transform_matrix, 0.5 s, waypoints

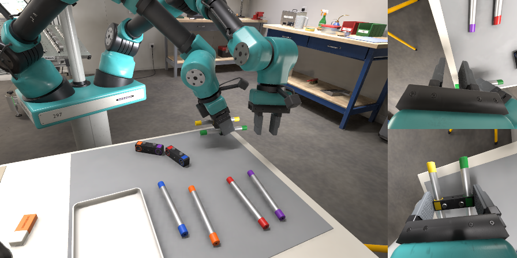R 688 166 60, 20 41 -89, 89 -45 -1, 80. L 831 173 97, 15 -14 -98, -69 -72 0, 31. Camera 1088 -352 398, -62 61 -49, 69 72 4
right matrix: 0.404 0.892 0.202 0.688 0.792 -0.452 0.411 0.166 0.458 -0.006 -0.889 0.060; gripper: 0.080
left matrix: 0.707 -0.690 0.155 0.831 -0.675 -0.724 -0.142 0.173 0.210 -0.004 -0.978 0.097; gripper: 0.031

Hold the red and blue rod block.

right matrix: 0.445 0.867 0.224 0.686 0.770 -0.499 0.398 0.182 0.457 -0.005 -0.889 0.023; gripper: 0.070
left matrix: 0.707 -0.690 0.155 0.831 -0.675 -0.724 -0.142 0.173 0.211 -0.004 -0.978 0.097
